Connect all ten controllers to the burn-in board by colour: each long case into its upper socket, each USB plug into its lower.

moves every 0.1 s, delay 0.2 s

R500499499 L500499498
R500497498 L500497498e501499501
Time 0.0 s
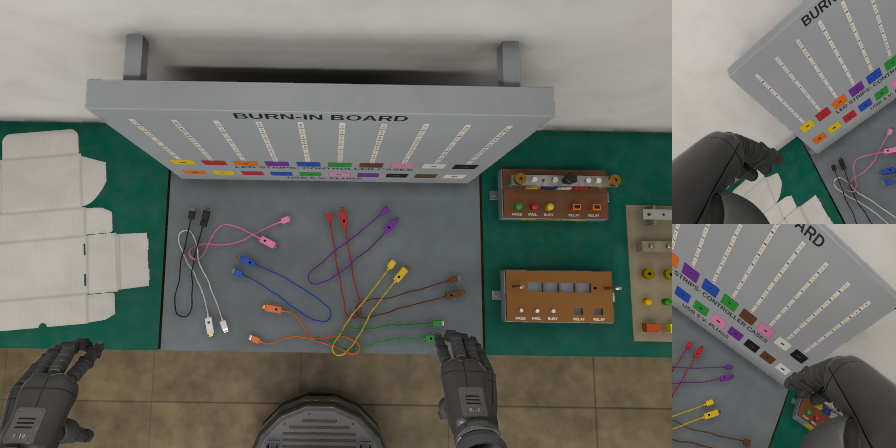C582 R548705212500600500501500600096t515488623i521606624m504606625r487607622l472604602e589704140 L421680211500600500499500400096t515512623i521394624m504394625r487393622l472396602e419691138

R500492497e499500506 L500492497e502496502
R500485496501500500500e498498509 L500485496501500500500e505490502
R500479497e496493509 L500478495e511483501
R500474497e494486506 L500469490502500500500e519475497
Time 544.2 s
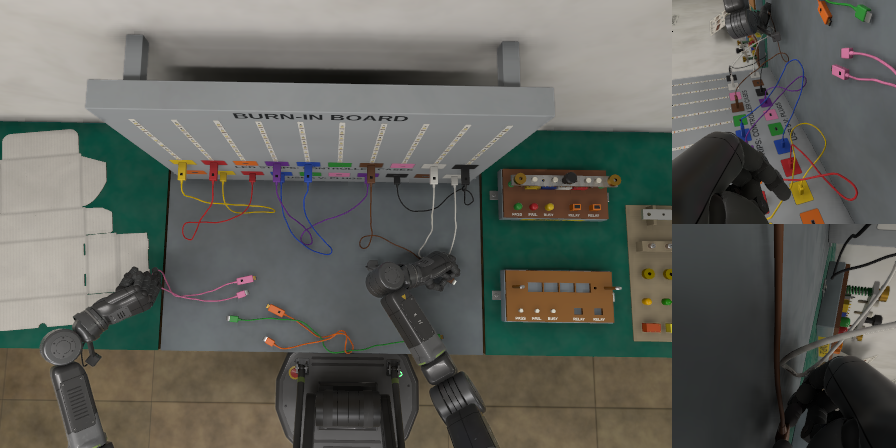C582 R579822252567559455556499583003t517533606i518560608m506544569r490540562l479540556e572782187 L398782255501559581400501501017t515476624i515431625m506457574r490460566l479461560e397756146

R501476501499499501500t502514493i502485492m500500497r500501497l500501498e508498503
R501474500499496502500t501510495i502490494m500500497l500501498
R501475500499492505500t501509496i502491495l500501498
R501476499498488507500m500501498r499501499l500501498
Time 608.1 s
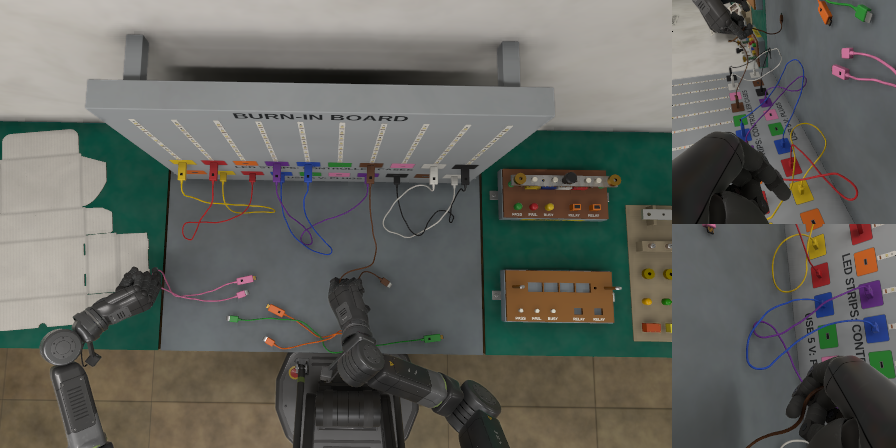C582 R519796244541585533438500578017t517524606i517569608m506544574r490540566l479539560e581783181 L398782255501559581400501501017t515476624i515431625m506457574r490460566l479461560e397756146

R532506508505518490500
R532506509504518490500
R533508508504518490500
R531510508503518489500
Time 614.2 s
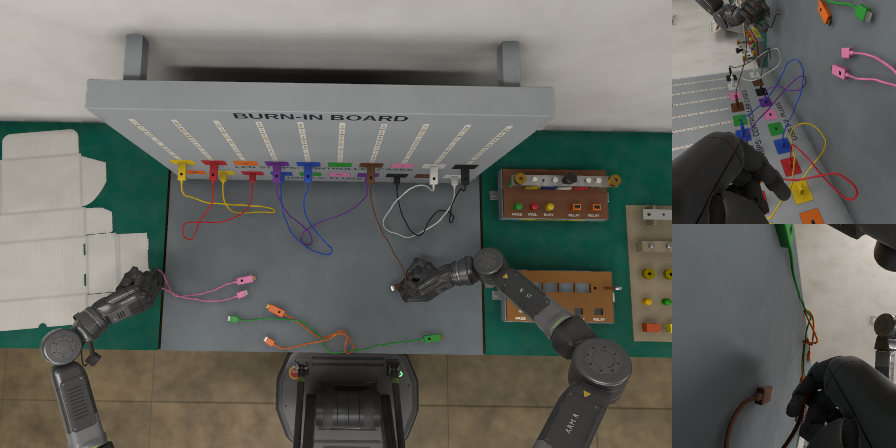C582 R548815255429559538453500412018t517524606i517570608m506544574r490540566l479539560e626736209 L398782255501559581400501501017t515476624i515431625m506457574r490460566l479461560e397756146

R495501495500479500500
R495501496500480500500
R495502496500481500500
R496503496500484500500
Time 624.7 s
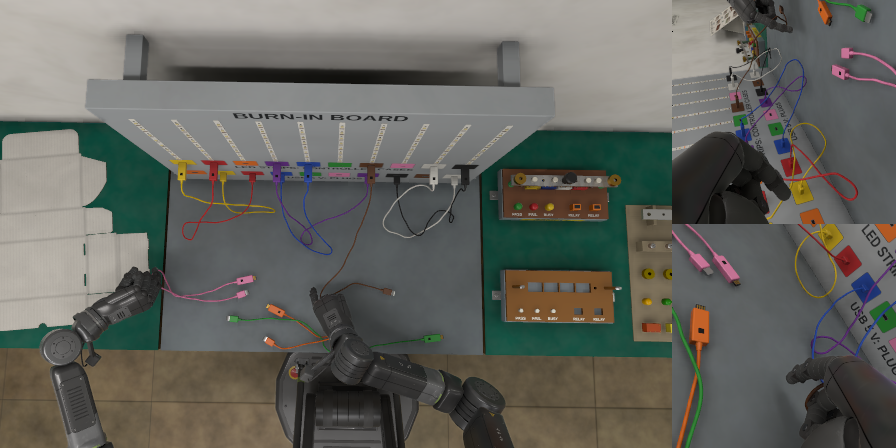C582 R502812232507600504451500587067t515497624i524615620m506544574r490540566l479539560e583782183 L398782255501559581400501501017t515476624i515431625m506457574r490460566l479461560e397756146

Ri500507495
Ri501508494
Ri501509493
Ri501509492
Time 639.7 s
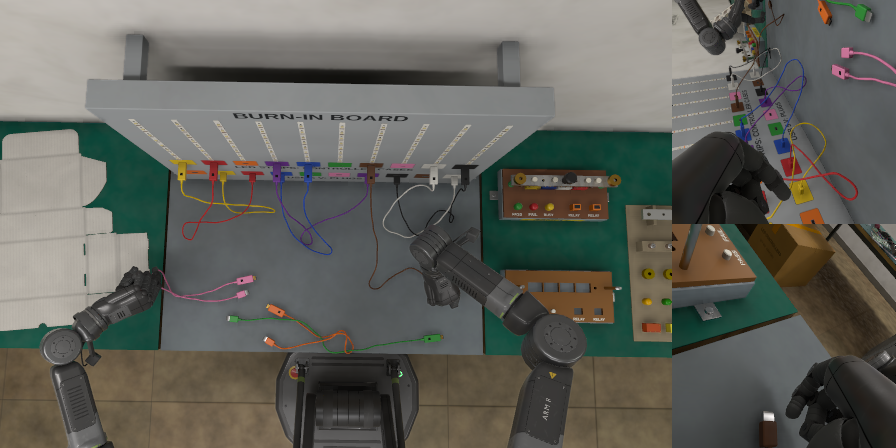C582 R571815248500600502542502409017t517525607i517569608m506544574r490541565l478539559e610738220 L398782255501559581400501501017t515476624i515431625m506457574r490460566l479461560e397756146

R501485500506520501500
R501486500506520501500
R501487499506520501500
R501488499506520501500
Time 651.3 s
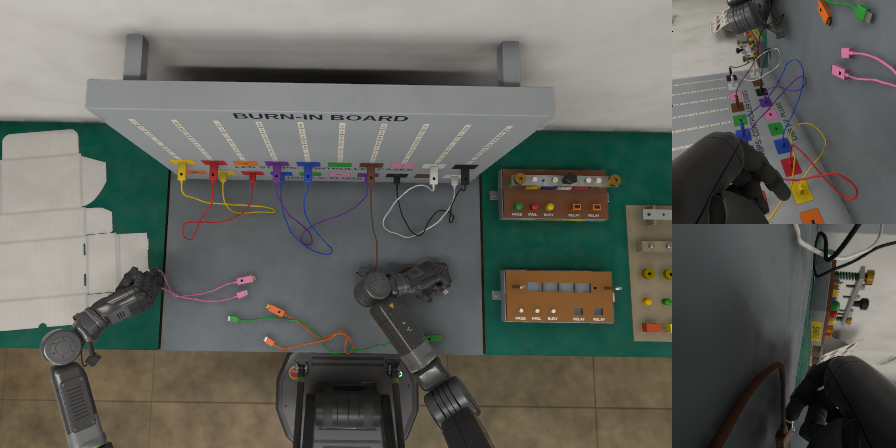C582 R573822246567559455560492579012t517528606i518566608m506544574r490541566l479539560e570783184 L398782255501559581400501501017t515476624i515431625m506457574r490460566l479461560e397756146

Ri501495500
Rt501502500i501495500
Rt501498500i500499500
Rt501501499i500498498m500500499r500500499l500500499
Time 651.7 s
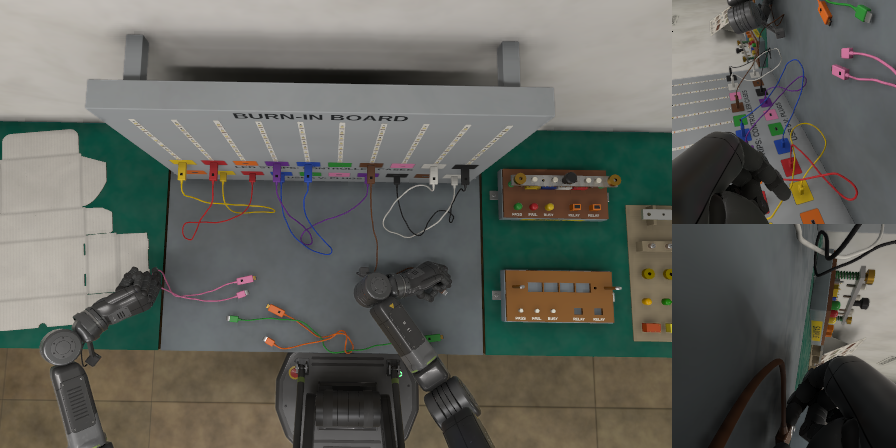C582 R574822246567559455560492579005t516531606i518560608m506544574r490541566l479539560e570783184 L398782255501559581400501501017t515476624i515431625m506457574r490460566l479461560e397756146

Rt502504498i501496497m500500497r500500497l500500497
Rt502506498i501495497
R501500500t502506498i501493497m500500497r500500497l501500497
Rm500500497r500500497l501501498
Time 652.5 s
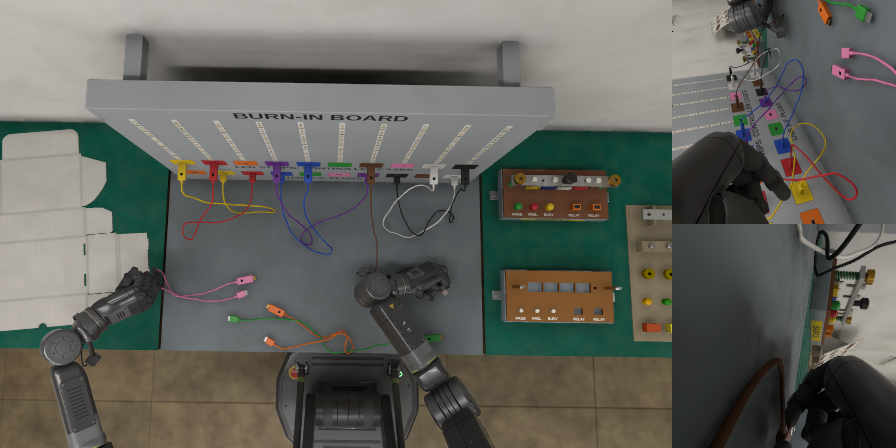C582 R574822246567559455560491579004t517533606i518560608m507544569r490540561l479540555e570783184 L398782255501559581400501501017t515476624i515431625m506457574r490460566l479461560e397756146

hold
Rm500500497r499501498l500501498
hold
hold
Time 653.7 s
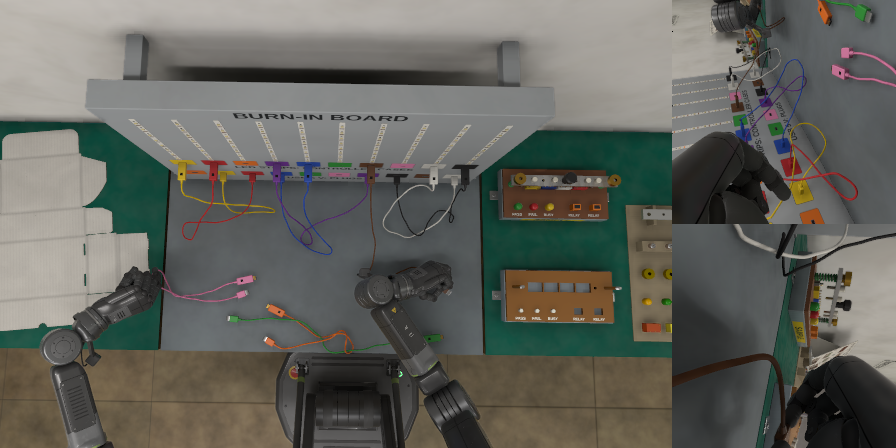C582 R574810246569559458557492582004t518533606i518559608m507545563r490543556l478542551e570783182 L398782255501559581400501501017t515476624i515431625m506457574r490460566l479461560e397756146

R501461499498481501500
R501465500498480500500
R501470501498480500500t500509495i501490494
R500474501498479500500t500507496i501491495
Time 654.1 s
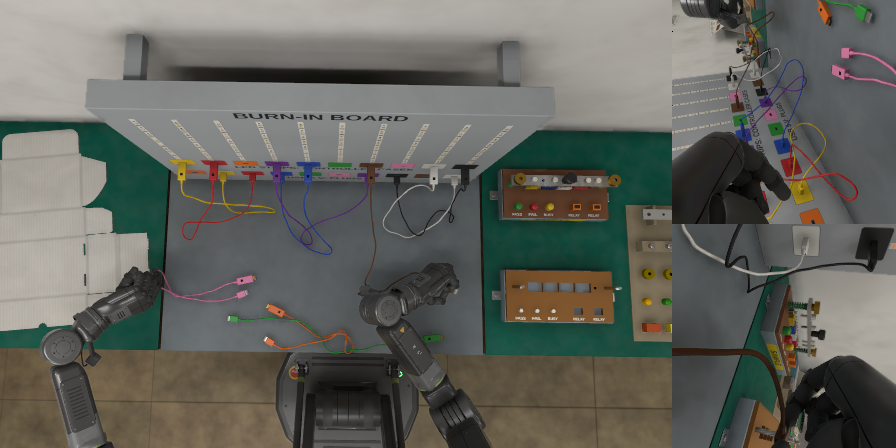C582 R574795246576559473537494593004t518533606i519559608m507545563r490543556l478542551e573785177 L398782255501559581400501501017t515476624i515431625m506457574r490460566l479461560e397756146

R500477502498479500500
R500479503498479500500
R500481505499480500500
R499483506499480501500
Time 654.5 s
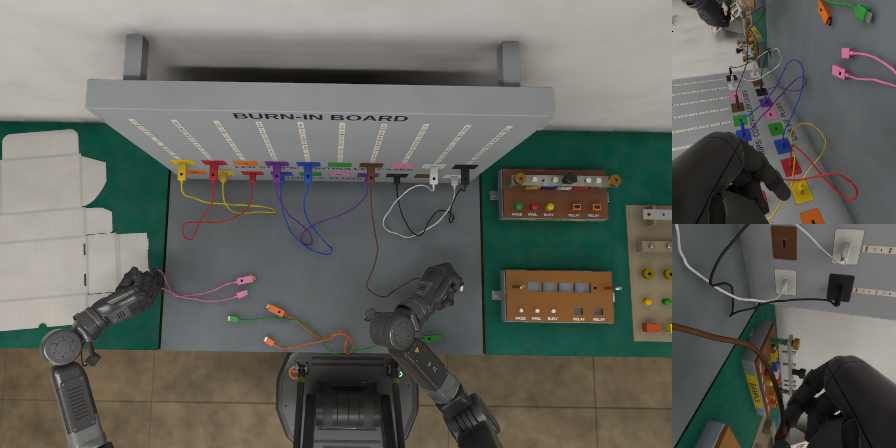C582 R574785248581559494510497599004t517533606i518559608m507545563r490543556l478542551e581786174 L398782255501559581400501501017t515476624i515431625m506457574r490460566l479461560e397756146

R499485507499479500500
R499486508499479500500
R499488509499479500500e525493501
R498489510499480500500t500508496e525492502
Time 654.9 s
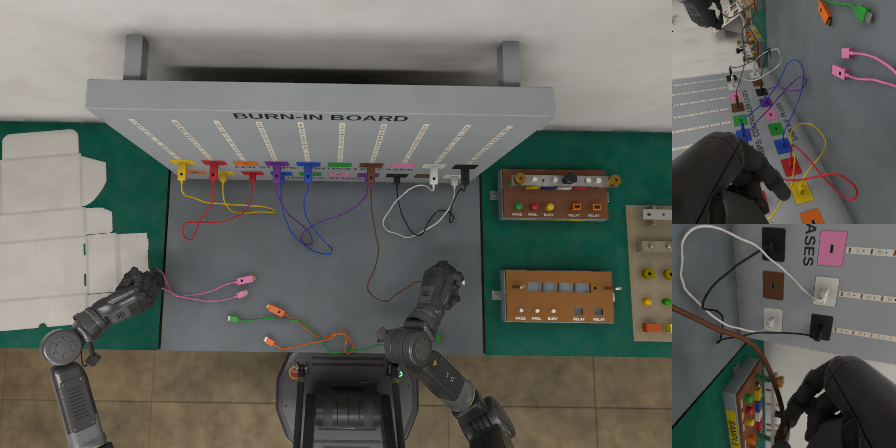C582 R573779251579559516481498598004t517533606i518559608m507545563r490543556l478542551e589785173 L398782255501559581400501501017t515476624i515431625m506457574r490460566l479461560e397756146

R498491512499480500500t500507496
R498492512499479500500t500508496i502490495
R498494512499479500500
R497495512499479500500t501510495i503489494
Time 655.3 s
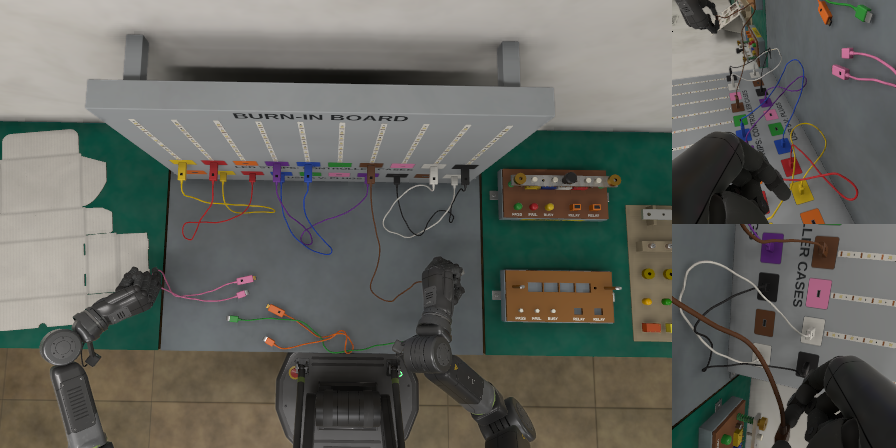C582 R572775256572559536455500589004t517533606i518559608m507545563r490543556l478542551e599782173 L398782255501559581400501501017t515476624i515431625m506457574r490460566l479461560e397756146

R497497513499479500500t501512493i502487492
R498498514499479500500t501510495i501489494
R498499514499480500500t501512493i502487492
R498500514499479500500t501510495i503489494
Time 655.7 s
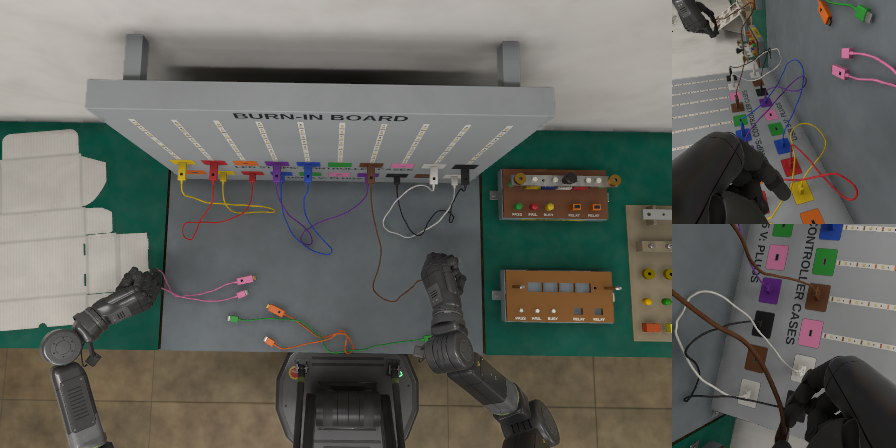C582 R569773261559559555432501573004t517533606i518559608m507545563r490543556l478542551e609778174 L398782255501559581400501501017t515476624i515431625m506457574r490460566l479461560e397756146

R498502514500479500500t501512493i503487492
R499503514500479500500t502514493i503485491
R498504514499479500500t502515492i501484490
R498505515499479500500t503516491i501482488
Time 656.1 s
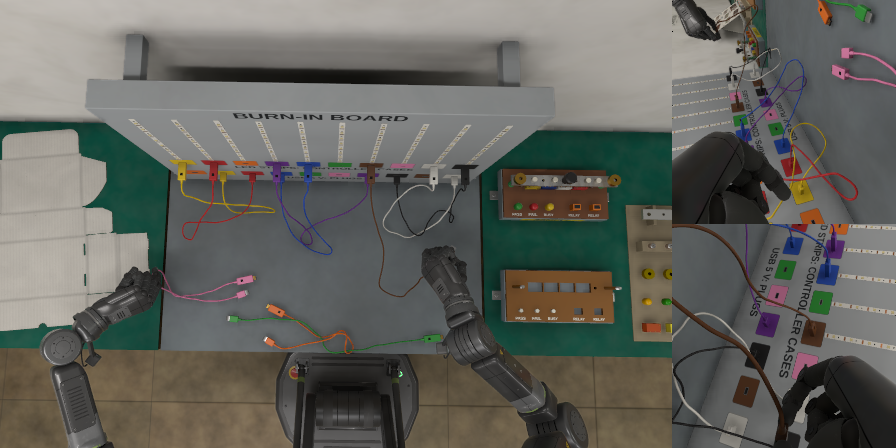C582 R568773267543559569414502551004t517533606i522559608m507545563r490543556l478542551e621770174 L398782255501559581400501501017t515476624i515431625m506457574r490460566l479461560e397756146

R498507515499479500500
R498508515500479500500t502517490
R498509515500479500500
R498511516500481500500
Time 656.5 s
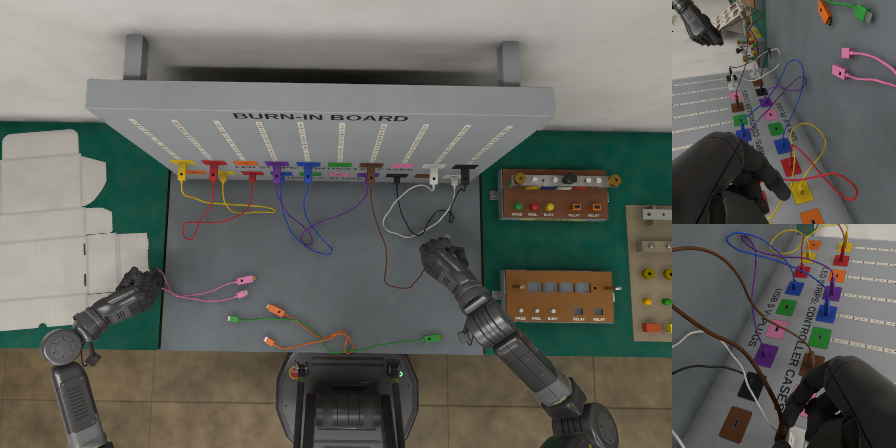C582 R565775273522560577403504525004t517533607i519559609m507545563r490543556l478542551e630761177 L398782255501559581400501501017t515476624i515431625m506457574r490460566l479461560e397756146

R498513518499486500500
R497517522499490500500t502515491i502484489
R495524529t502511494i501488492m500500499
R494530536t501507496i500491494
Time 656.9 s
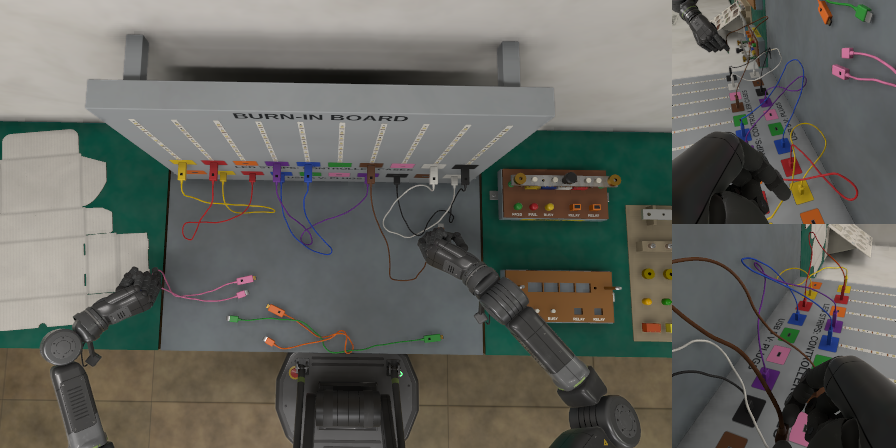C582 R564780280505560580400504503004t517533606i519559609m507545563r490543556l478542551e635752183 L398782255501559581400501501017t515476624i515431625m506457574r490460566l479461560e397756146

R494531538i502490494
R496529536t501510495i502488493
R497526531t502512494i503487492m500500501
R499522527t501514492i503485490
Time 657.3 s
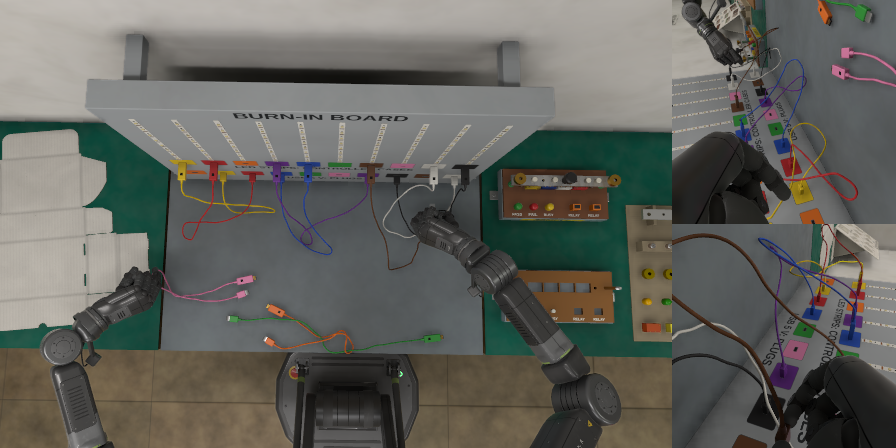C582 R561791294502560580400504500004t517533607i518559608m507545562r490543556l478542551e628754192 L398782255501559581400501501017t515476624i515431625m506457574r490460566l479461560e397756146

R500518523t502515491i503484489
R501516520t502514492i501485490
R500513516t502509495i500489493m500500499
R501509512t502507497i501491495
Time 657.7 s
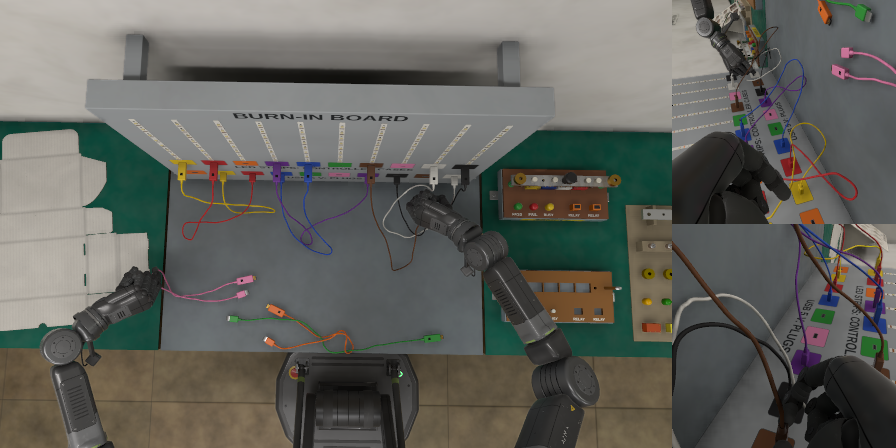C582 R560800304502560580400504500004t516533606i520559608m507545563r490543556l478542551e620756199 L398782255501559581400501501017t515476624i515431625m506457574r490460566l479461560e397756146

R501505506t501509496i502490495
hold
Rm500500501
hold
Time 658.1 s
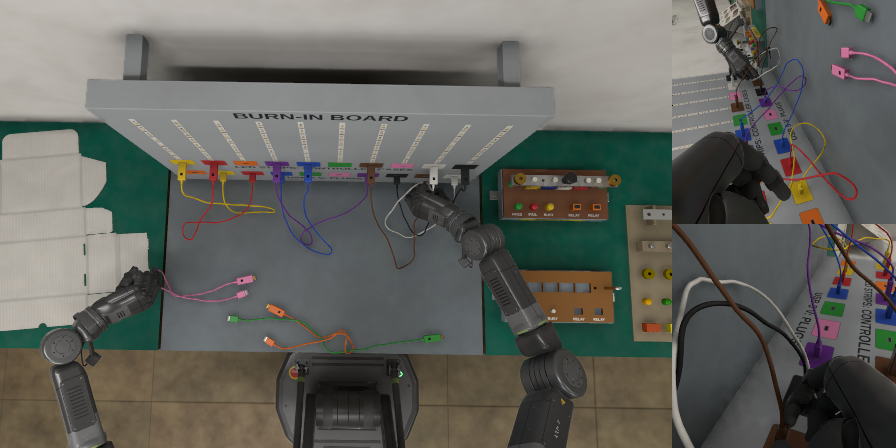C582 R560804309502560580400504500004t517533607i519559608m507545562r490543556l478542551e615757203 L398782255501559581400501501017t515476624i515431625m506457574r490460566l479461560e397756146

hold
R501500502501499500500
R501499505502498500500
R501499506
R502499505501499500500
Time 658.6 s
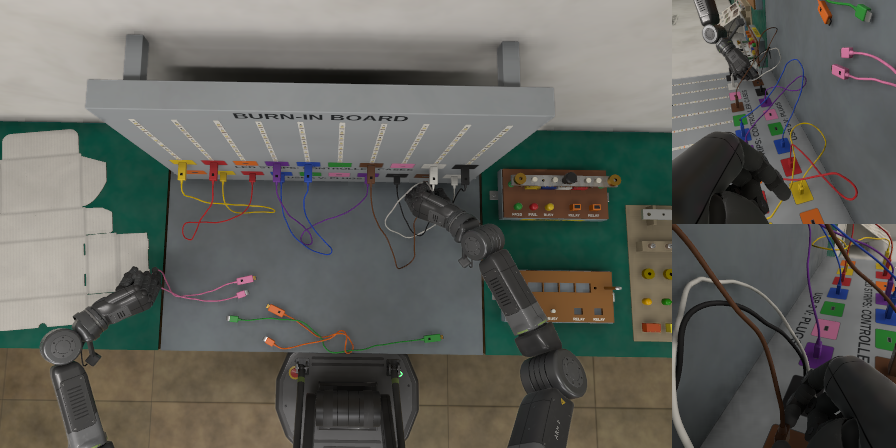C582 R560803309502560580400504500004t517533607i518559608m507545563r490543556l478542551e614757203 L398782255501559581400501501017t515476624i515431625m506457574r490460566l479461560e397756146

R502500504
R501499504
R501499505500500497500
R501500504500500494500
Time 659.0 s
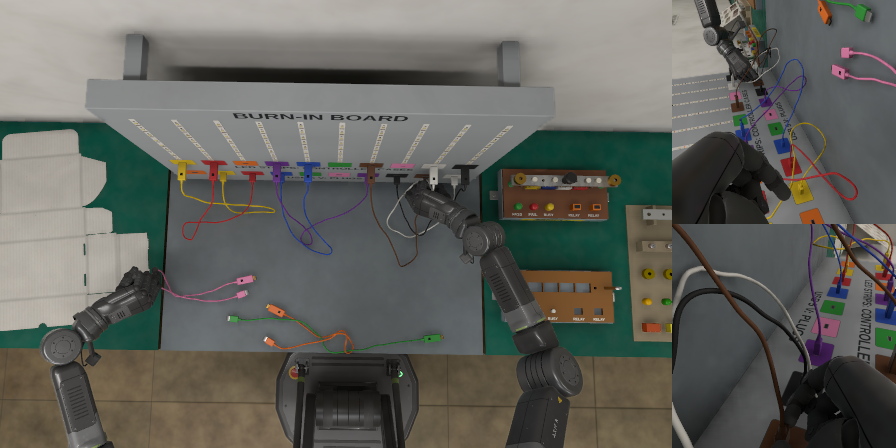C582 R561803311501558581400504498004t517533607i518559608m507545563r490543556l478542551e613758204 L398782255501559581400501501017t515476624i515431625m506457574r490460566l479461560e397756146

R501500504499499491500t501510495i502489494
R501499505498499491500t501512494i502487493
R501499505498500499500t502513493i503486492
R501499505498500507500t501515492i503484491
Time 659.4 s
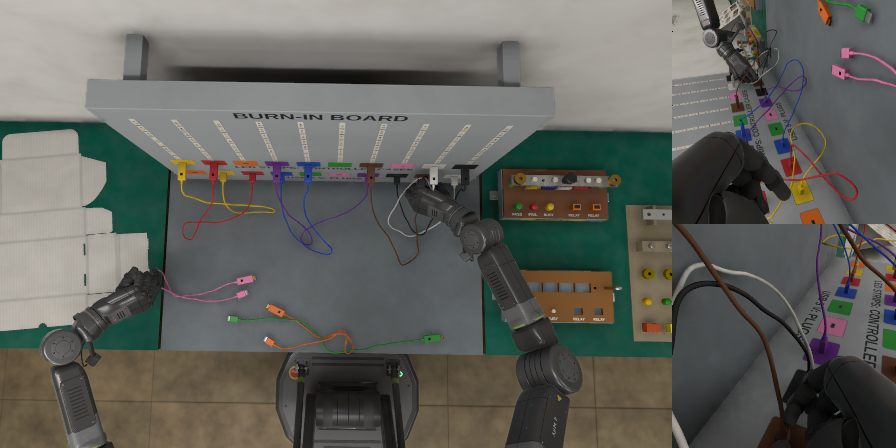C582 R561803312504558581401511497004t518533607i518559608m507545563r490543556l478542551e612756206 L398782255501559581400501501017t515476624i515431625m506457574r490460566l479461560e397756146

R502500505499500503500t502517491i504483490
R502499506499500496500t501519489i504481488
R502499507499500498500
R502499508499501505500
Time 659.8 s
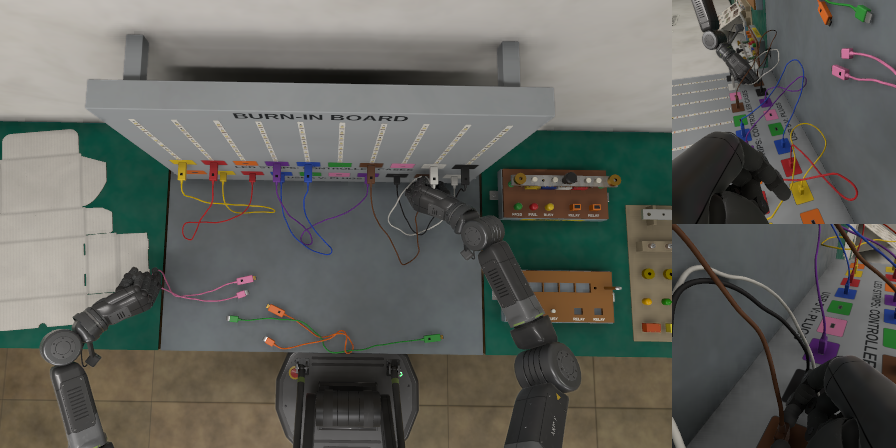C582 R560803312503560580401510496004t518533606i519559608m507545563r490543556l478542551e611756207 L398782254501559581400501501017t515476624i515431625m506457574r490460566l479461560e397756146

R502500508500501505500
R502500509500500500500
R502500509499500497500
hold
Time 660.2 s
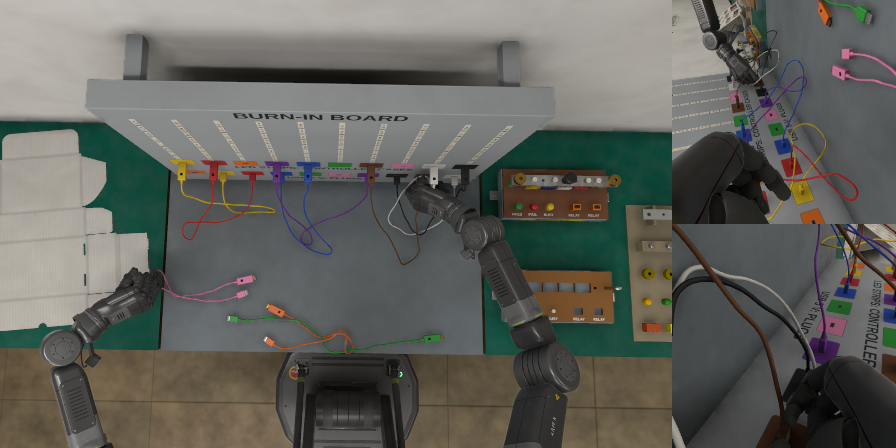C582 R560803313502559581400509496004t519533606i519559608m507545563r490543556l478542551e611756207 L398782254501559581400501501017t515476624i515431625m506457574r490460566l479461560e397756146

hold
hold
hold
R501499509499501498500
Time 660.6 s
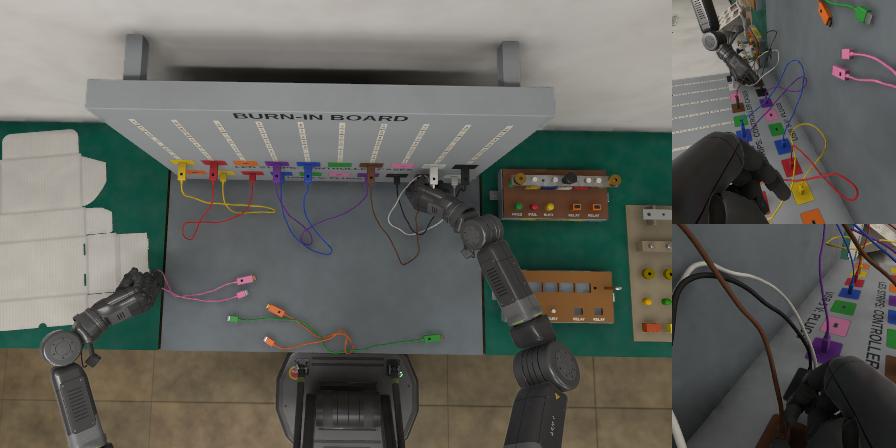C582 R560803313503559581401511496004t519533606i519559608m507545563r490543556l478542551e610756208 L398782254501559581400501501017t515476624i515431625m506457574r490460566l479461560e397756146

R501500511498501496500
R502500512498500499500
R502499513499500502500
R502500513499501503500
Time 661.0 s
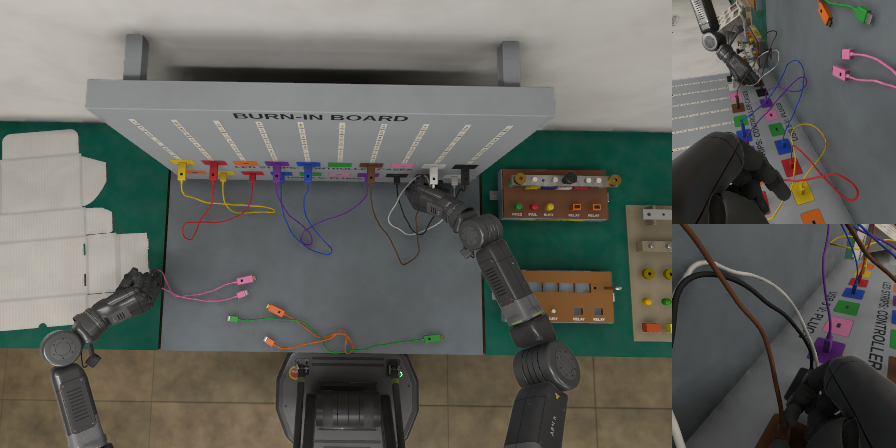C582 R561803313505559581401514496004t519533606i519559608m507545563r490543556l478542551e610755208 L399782254501558581400501501017t515476624i515431625m506457574r490460566l479461560e397756146

hold
hold
R502499515499501498500
R502499517498501496500
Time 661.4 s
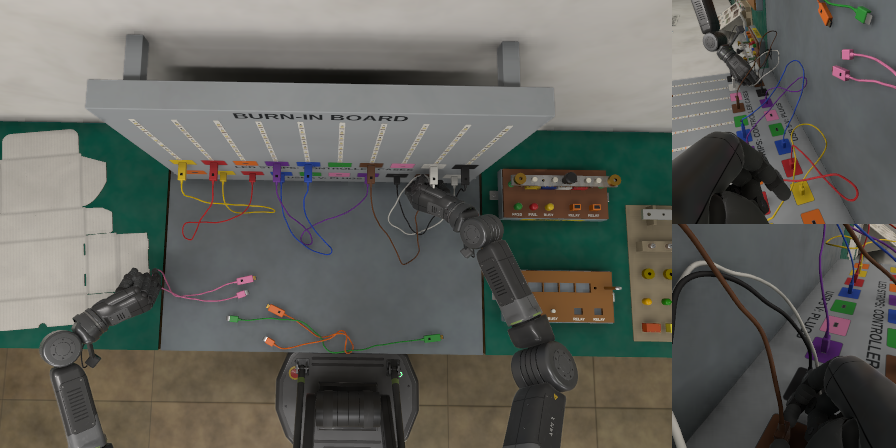C582 R560803313503559581401511496004t519533606i519559608m507545563r490543556l478542551e609756208 L398782254501558581400501501017t515476624i515431625m506457574r490460566l479461560e397756147

R502500517498500499500
R502499517497501502500
R502500516497501503500
hold
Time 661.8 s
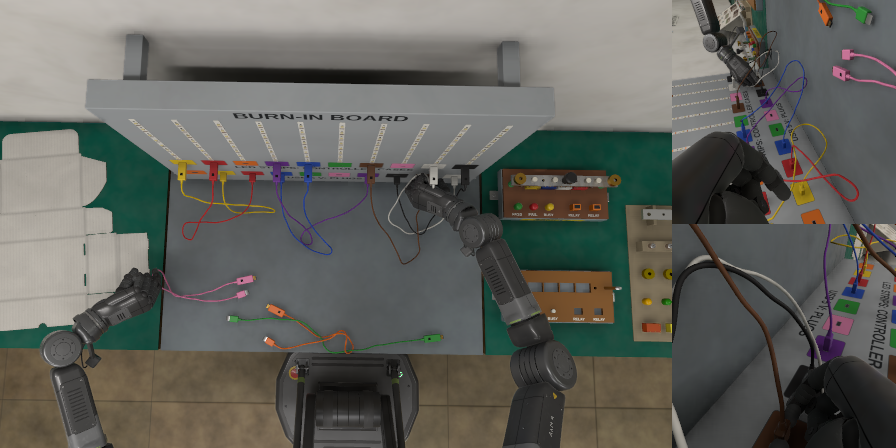C582 R560803315504557582401513496004t520533606i519559608m507545563r490543556l478542551e609755209 L399782254501558581400501501017t515476624i515431625m506457574r490460566l479461560e397756147

hold
R502499514
Re495489512
hold
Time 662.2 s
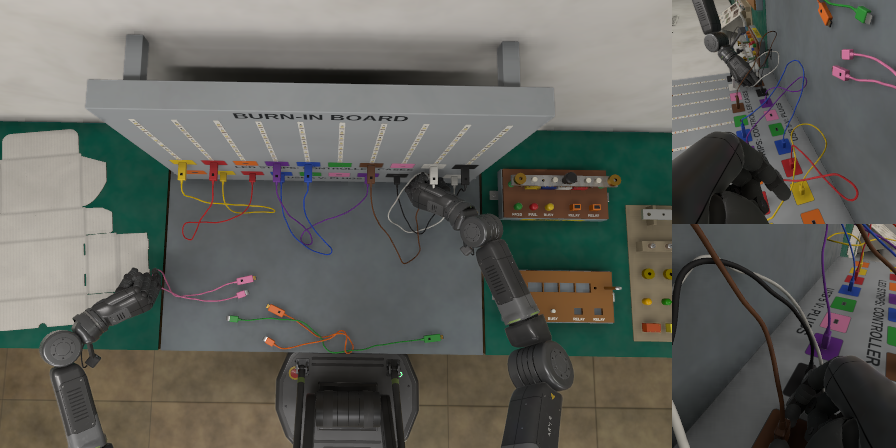C582 R560803315503556583401511496004t520533606i519559608m507545563r490543556l478542551e608756209 L398782254501558581400501501017t515476624i515431625m506457574r490460566l479461560e397756147

hold
hold
R501499504497502504500
R501499497498502507500
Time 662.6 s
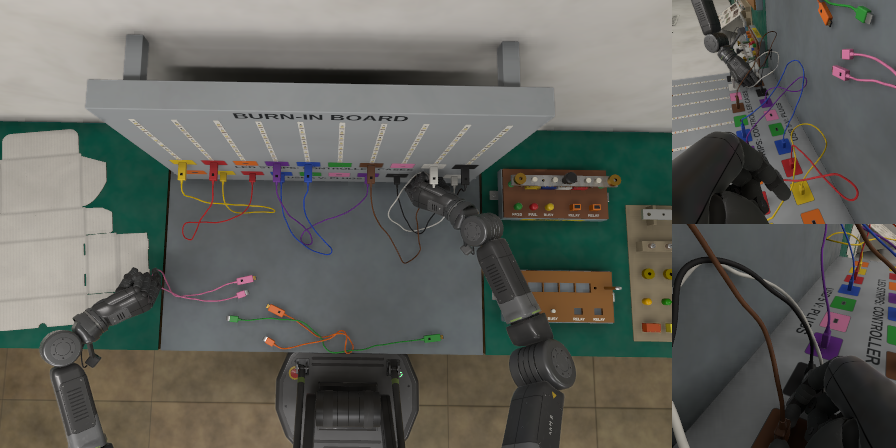C582 R560803315503557582401511496004t520533606i519559608m507545563r490543556l478542551e608755209 L398782254501558581400501501017t515476624i515431625m506457574r490460566l479461560e397756147

R501500497498502506500
hold
hold
hold
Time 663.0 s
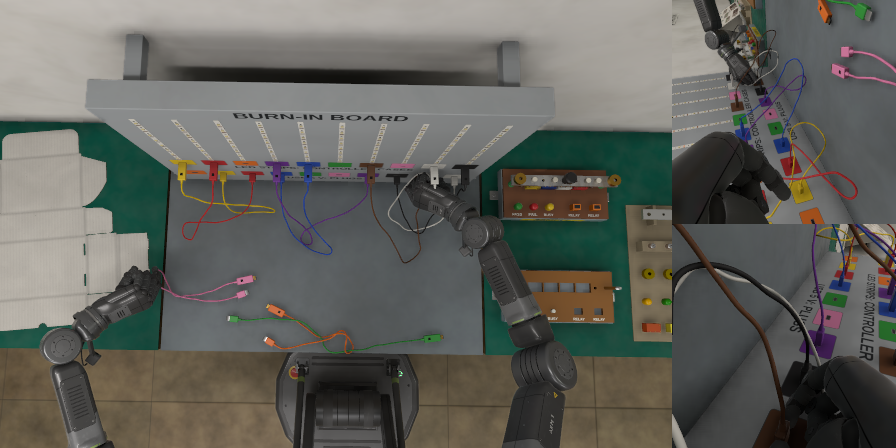C582 R560803315501556583400505498004t518533607i518559609m507545563r490543556l478542551e610757207 L398782255501559581400501500017t515476624i515431625m506457574r490460566l479461560e397756146

hold
R501499500498499501500t501516491i503484490m500500499
R501499500497499501500t501511494i502488493r500500499
Rt501510495i502490494
